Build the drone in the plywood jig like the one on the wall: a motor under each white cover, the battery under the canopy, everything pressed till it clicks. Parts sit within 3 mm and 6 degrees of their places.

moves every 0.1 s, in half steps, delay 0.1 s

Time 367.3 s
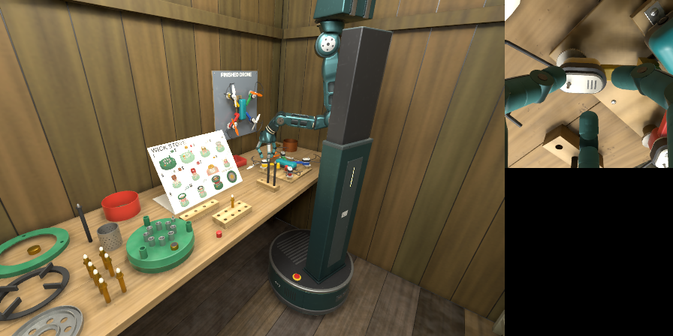C523 R525618563500600500592500461043t500470652i526515652m474515652e606557545

Rt500504500i497498500m504498500
Rt500504500i497498500m504498500
Rt500504500i497498500m504498500
Rt500504500i497498500m504498500
Rt500504500i497498500m504498500
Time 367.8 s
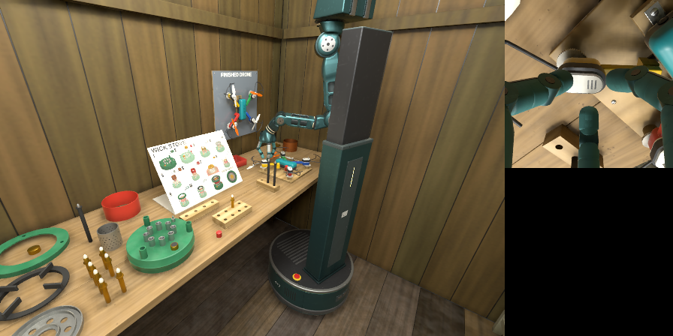C523 R525618563500600500592500461031t500477652i521512652m480512652e606557545

Rt500504500i497498500m504498500
Rt500504500i497498500m504497500
Rt500504500i497498500m504497500
Rt500504500i496498500m504497500
Rt500504500m505497500
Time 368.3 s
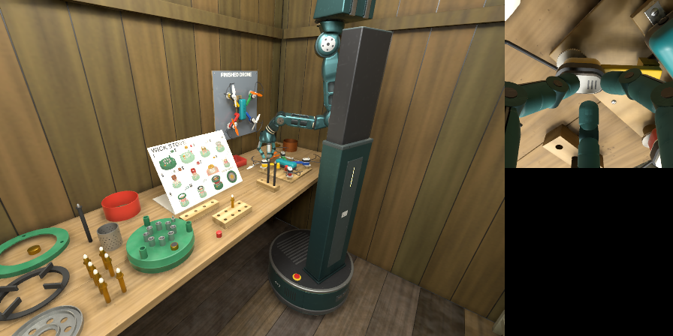C523 R525618563500600500592500461019t500483652i517510652m485508653e606557545

Rt500504500i496498500m505497500
Rt500504500i496498500m505497500
Rt500504500i496498500m505497499
Rt500504500i496498500m505497499
Rt500504500i496498500m505497500
